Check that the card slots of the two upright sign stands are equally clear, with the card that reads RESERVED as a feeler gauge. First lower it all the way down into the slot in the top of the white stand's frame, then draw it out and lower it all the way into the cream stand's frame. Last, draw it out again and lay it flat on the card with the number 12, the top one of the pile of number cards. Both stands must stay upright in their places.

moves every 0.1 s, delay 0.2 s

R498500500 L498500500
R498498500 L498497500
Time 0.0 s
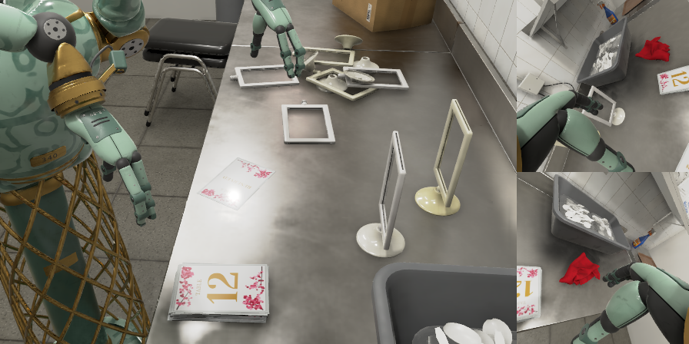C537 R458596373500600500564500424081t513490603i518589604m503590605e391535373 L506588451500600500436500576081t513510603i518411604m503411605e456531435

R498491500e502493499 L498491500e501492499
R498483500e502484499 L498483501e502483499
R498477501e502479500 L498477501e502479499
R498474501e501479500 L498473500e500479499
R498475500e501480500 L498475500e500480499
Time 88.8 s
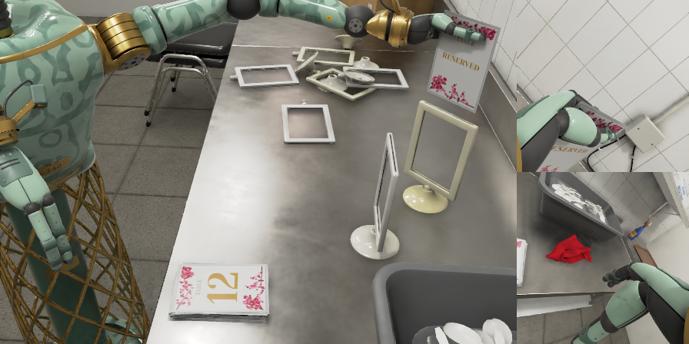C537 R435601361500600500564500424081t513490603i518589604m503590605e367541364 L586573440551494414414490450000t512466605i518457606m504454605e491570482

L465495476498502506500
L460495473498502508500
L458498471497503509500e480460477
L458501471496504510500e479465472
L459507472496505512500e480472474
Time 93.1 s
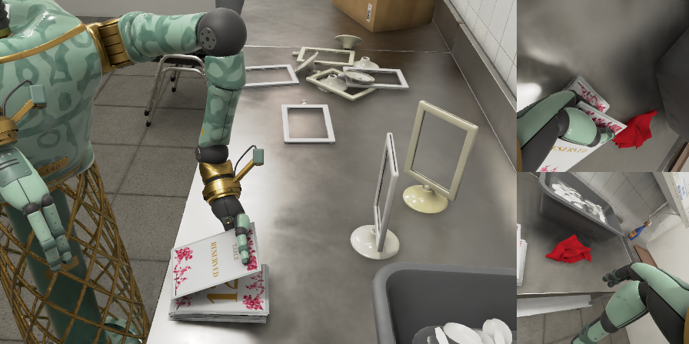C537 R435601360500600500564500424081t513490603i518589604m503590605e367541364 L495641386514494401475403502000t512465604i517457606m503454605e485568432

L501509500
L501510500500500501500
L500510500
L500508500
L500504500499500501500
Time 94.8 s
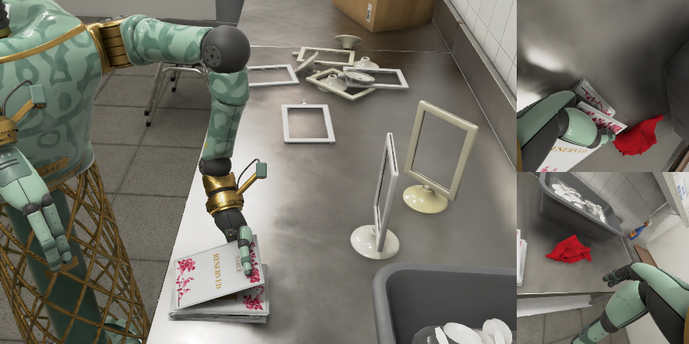C537 R435601360500600500564500424081t513490603i518589604m503590605e367541364 L496647385514494401477403503002t512468605i517454606m503452605e486574431

Lm500497501
Lm500496501
L505501501
L528501504
L552500506t500503500i500497500m500493500
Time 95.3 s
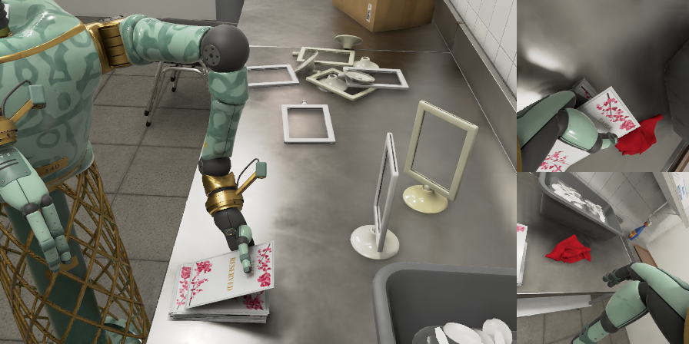C537 R435601360500600500564500424081t513490603i518589604m503590605e367541364 L495647385514494401477403503011t513472605i517449606m504450605e486574431

L553496507t500505500i500496500m500491500
L541490507t500503500i500497500
L524476505t500505500i500495500m500495500
L511467503m500499500
L502476501m500501500
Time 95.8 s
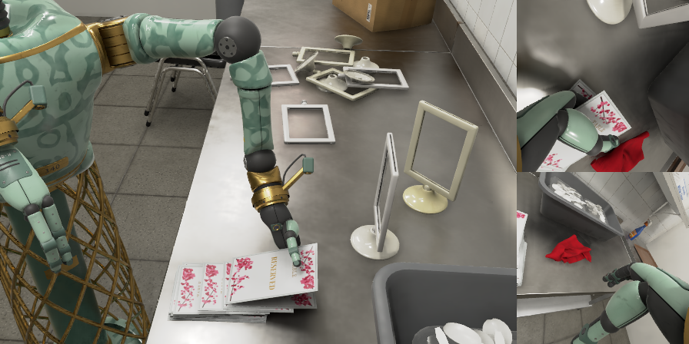C537 R435602360500600500564500424081t513490603i518589604m503590605e367541364 L517645387514494401478403503020t513476605i517445606m504442605e491573440

hold
L499499500
hold
hold
L498500500
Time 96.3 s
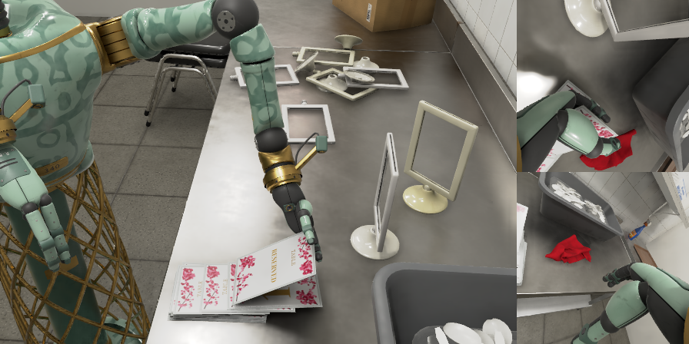C537 R435601360500600500564500423081t513490603i518589604m503590605e367541364 L520636388514494401477403503026t512479605i517441606m504441605e490565443

hold
L495499501i500501500m500501500
L487501501
L480504500
L485503499t500499500
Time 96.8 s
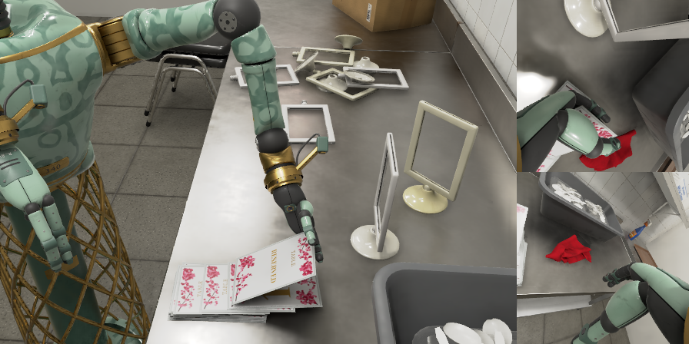C537 R435601361500600500564500424081t513490603i518589604m503590605e367541364 L520636388514494401477403503026t512479605i517441606m504442605e490565443

hold
hold
L498500501
hold
hold
L500501500e499503495
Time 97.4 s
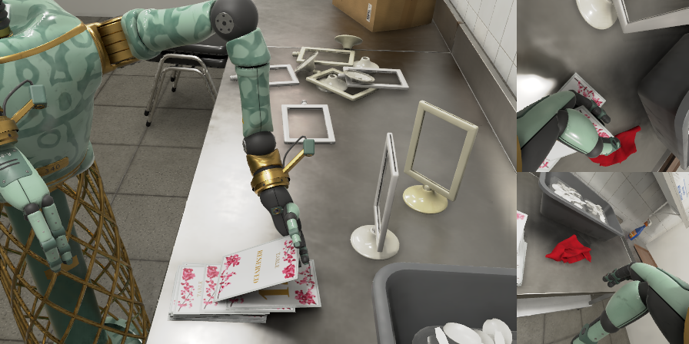C537 R435601360500600500564500424081t513490603i518589604m503590605e367541364 L515637388515494401477403503024t513479605i517442606m504442605e489565442

L501503500
L502507500
L503510500
L503511500
L503510500
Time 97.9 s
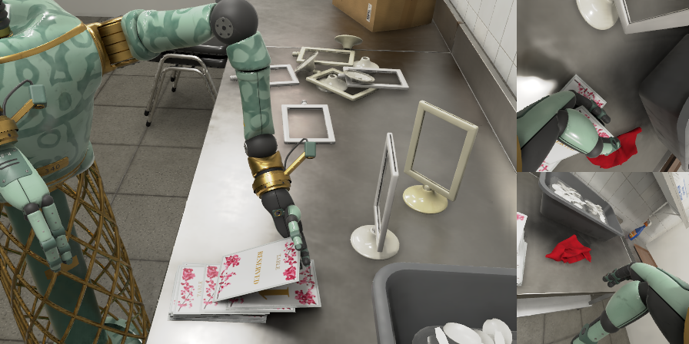C537 R435601360500600500564500424081t513490603i518589604m503590605e367541364 L516639388514494401477403503024t513479605i517442606m504442605e490568440

L502508500
L500505500
hold
L503499500
L527492497
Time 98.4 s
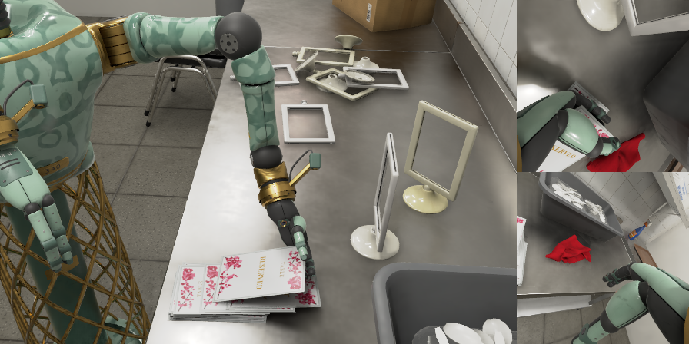C537 R435601361500600500564500424081t513490603i518589604m503590605e367541364 L518644387514494401477403503024t513479605i517442606m504442605e491572440

L548487495
L537490497
L513496500
hold
hold
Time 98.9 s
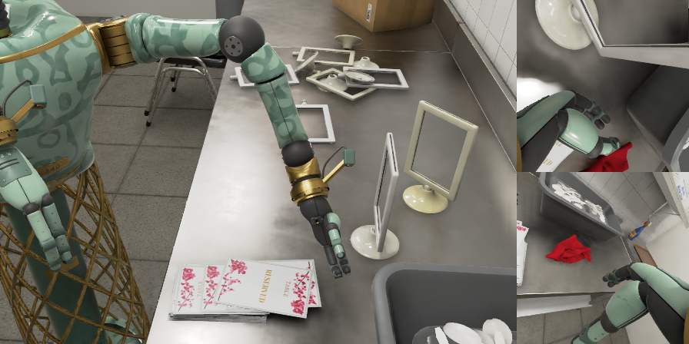C537 R435601361500600500564500424081t513490603i518589604m503590605e367541364 L533640385514494401477403503024t513479605i517442606m504442605e492575443

hold
hold
L498500500
L497500500
hold
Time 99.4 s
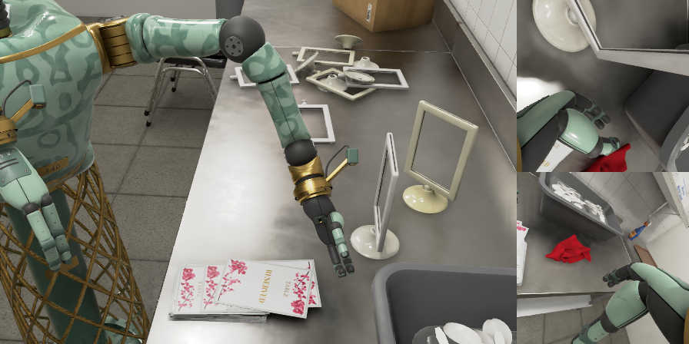C537 R435601360500600500564500424081t513490603i518589604m503590605e367541364 L532640386514494401477403503024t513479605i517442606m504442605e492574443

L498499500
hold
hold
L497499501502503498500t500508500i500492500m500492500
L497499501506506496500t500517500i500484500m500484500
L496498501511511493500t500517500i500484500m500484500
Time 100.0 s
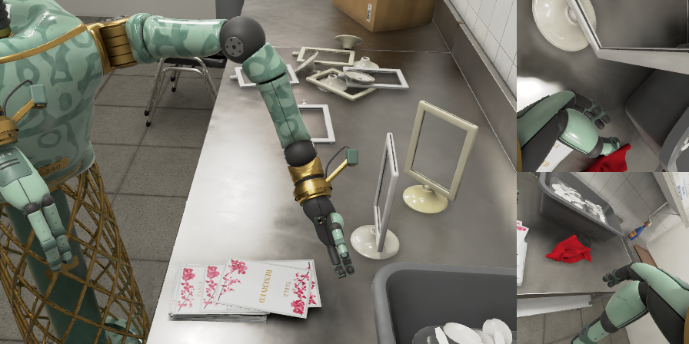C537 R435601361500600500564500424081t513490603i518589604m503590605e367541364 L532640385514494401477403503025t513479605i517442606m504442605e492574442

L495498502515515491500
L494497502518518489500
L493497501520520488500e488493480
L493497501521520487500e486495476
L493497501521520487500e486498476
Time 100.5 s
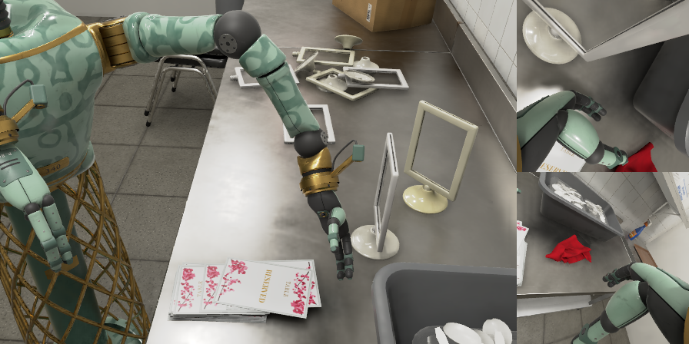C537 R435601361500600500564500424081t513490603i518589604m503590605e367541364 L530640386489520403460409486059t512496605i517425606m504425605e488569437

L492497500520520488500
L492498500520520488500
L492500501520521487500
L491503501520521487500
L490505500521520488500
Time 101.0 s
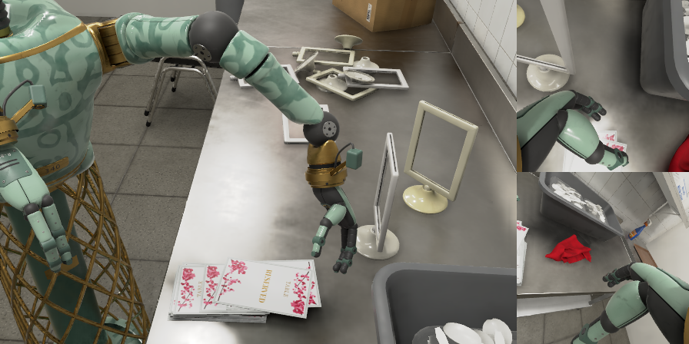C537 R435601360500600500564500424081t513490603i518589604m503590605e367541364 L526641387465560428432431476060t512497605i517425606m504425605e480567425

L489505499521520488500
L489506499520520487500
L489507500519520487500
L489507501519519489500
L490508501517516491500
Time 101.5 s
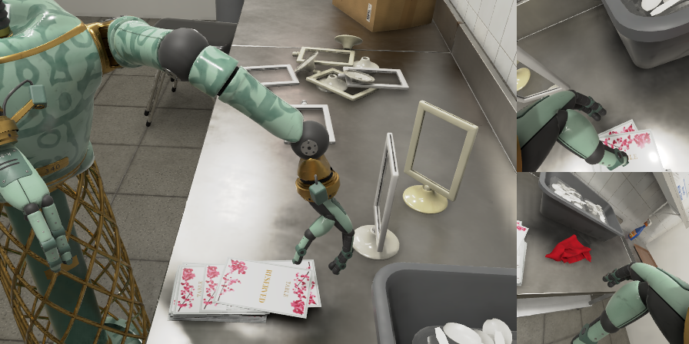C537 R435601360500600500564500424081t513490603i518589604m503590605e367541364 L522645388464589473410459485060t512497605i517425606m504425605e469571415

L493511501511511494500
L496514501504505497500
L498514502501502498500
L498513502
L498509502
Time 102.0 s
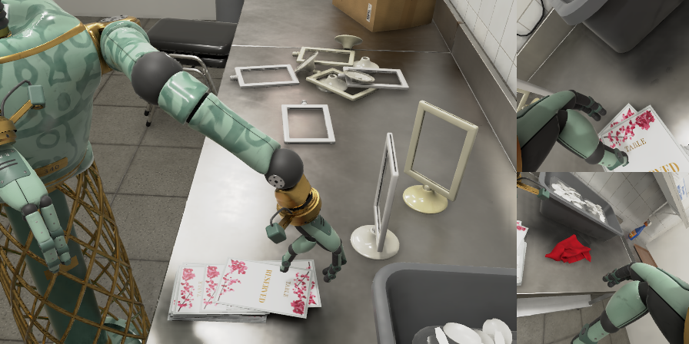C537 R435601360500600500564500424081t513490603i518589604m503590605e367541364 L519651388473596500404473498060t512497605i517425606m504425605e464577411

L498505502
hold
hold
hold
L499500502
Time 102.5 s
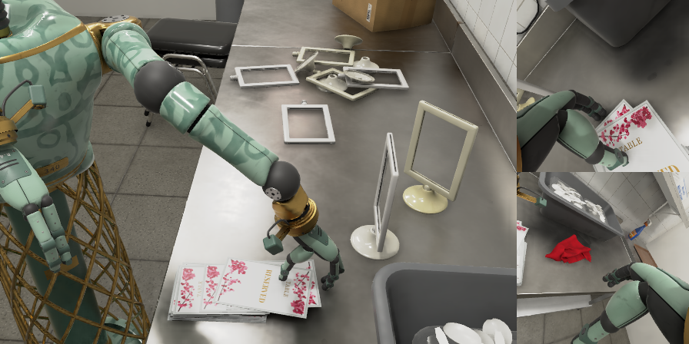C537 R435601360500600500564500424081t513490603i518589604m503590605e367541364 L518655389473596500404473498060t512497605i517425606m504425605e464578411

hold
L500500503
L500500504
L499500503
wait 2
Le506502502
Le508497505
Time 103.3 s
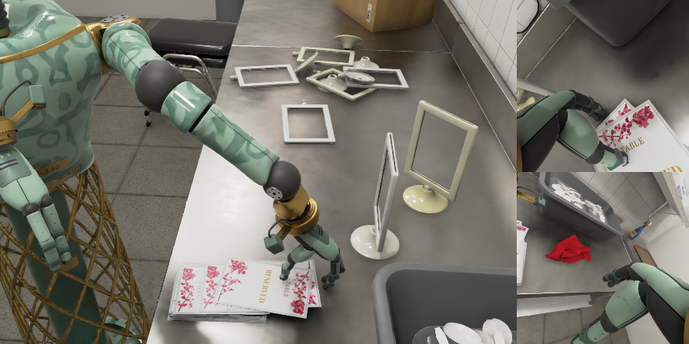C537 R435601360500600500564500424081t513490603i518589604m503590605e367541364 L519655389473596500404473498060t512497605i517425606m504425605e464578411

Le512495507
Le513495508
Le514496509
Le512498508
Le513500508
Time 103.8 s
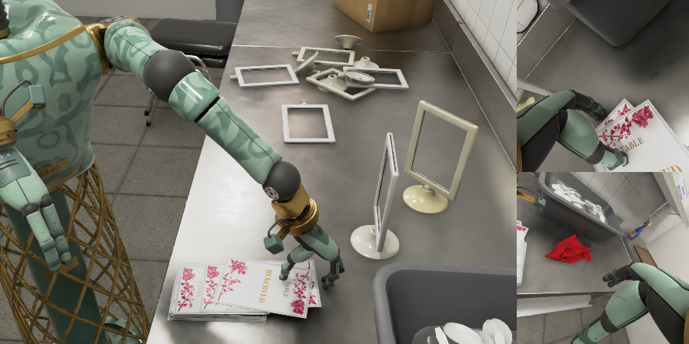C537 R435601360500600500564500424081t513490603i518589604m503590605e367541364 L519655389473596500404473498060t512497605i517425606m504425605e470574415

Le513500509
Le512500510
Le512502509
Le513503510
L498500502
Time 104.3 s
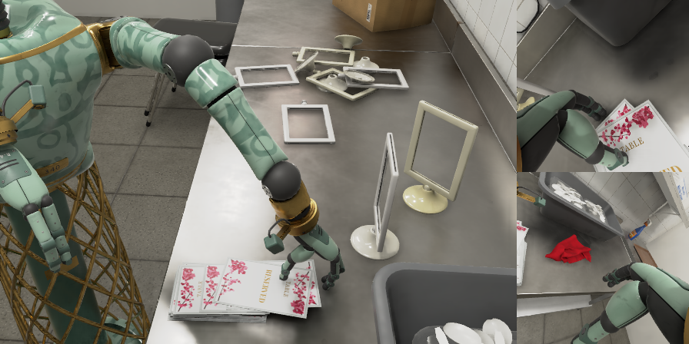C537 R435602360500600500564500424081t513490603i518589604m503590605e367541364 L519655389473596499404473498060t512497605i517425606m504425605e475571420

L496499502
L492499501
L489500500
L486500500500501500500
L484499501
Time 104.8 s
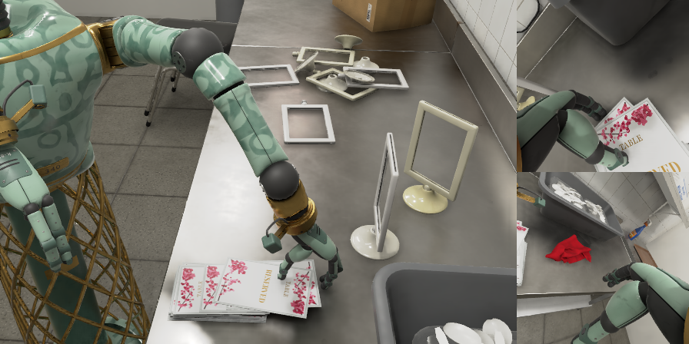C537 R435601360500600500564500424081t513490603i518589604m503590605e367541364 L517655389473596500404473498060t512497605i517425606m504425605e476570421

L482499500
L481500500500501500500
L481500501
L482499500500501500500
L482500500
